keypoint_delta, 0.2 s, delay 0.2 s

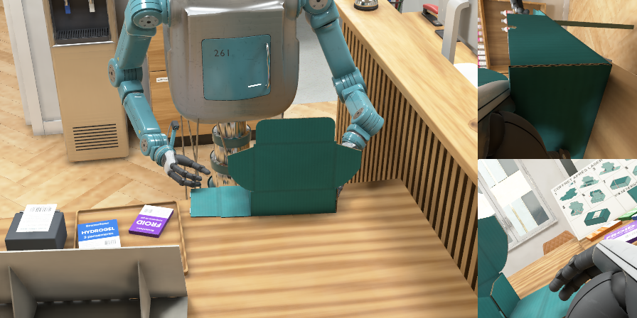R -120 1082 1695, 91 19 -36, -33 -17 -93, 46, tips 15 16 124, 21 77 125, 4 78 125. L 238 1083 1599, 4 72 -69, 99 4 9, 3, tips 11 -41 121, 20 -59 124, 4 -61 124. Base. Camera 1913, -1 52 85, 100 1 0

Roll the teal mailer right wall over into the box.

R503563532492512464468509465t500500500i500500500m500500500 L501512499495502501504503502t508477489i500516493m501508497 B500500500
